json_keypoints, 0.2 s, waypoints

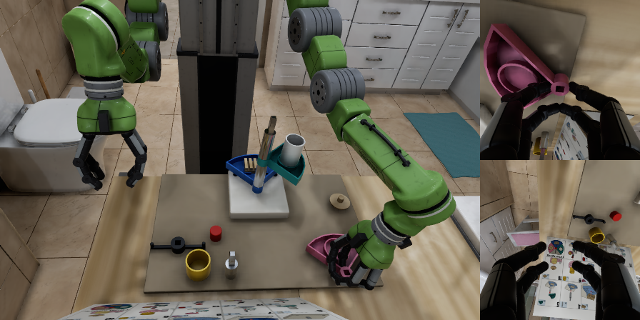R 562 -197 1051, 35 0 -94, -16 99 -6, 40, tips 18 -28 146, 18 28 147, -18 28 146, -18 -28 146. L 664 256 861, 4 -31 -95, 99 12 0, 21, tips 18 18 145, 18 -19 145, -18 -6 141, -18 6 141. Base. Camera 985 -21 1497, -72 9 -68, 6 100 7
{"right": {"points": [520.2, -196.5, 1163.5, 566.5, -226.1, 1052.7, 557.0, -167.1, 1049.1], "thumb": [18.4, -28.1, 146.2], "index": [18.4, 27.7, 146.6], "middle": [-18.4, 27.6, 146.4], "ring": [-18.4, -27.6, 146.4]}, "left": {"points": [659.4, 293.5, 975.2, 684.4, 258.8, 861.2, 643.3, 253.7, 861.2], "thumb": [18.4, 18.4, 145.3], "index": [18.4, -19.0, 145.4], "middle": [-18.4, -5.9, 140.7], "ring": [-18.4, 5.6, 140.9]}, "base": [0.0, 0.0, 0.000]}

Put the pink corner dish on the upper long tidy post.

{"right": {"points": [519.9, -196.6, 1163.5, 566.2, -226.1, 1052.7, 556.7, -167.3, 1049.2], "thumb": [18.4, -28.0, 146.1], "index": [18.4, 27.5, 146.6], "middle": [-18.4, 27.3, 145.9], "ring": [-18.4, -27.3, 145.9]}, "left": {"points": [659.3, 293.2, 994.5, 677.3, 257.6, 880.5, 650.2, 254.3, 880.5], "thumb": [18.3, 9.1, 142.8], "index": [18.4, -5.3, 141.0], "middle": [-18.4, -6.4, 141.5], "ring": [-18.4, 6.3, 141.7]}, "base": [0.1, 0.0, 0.000]}
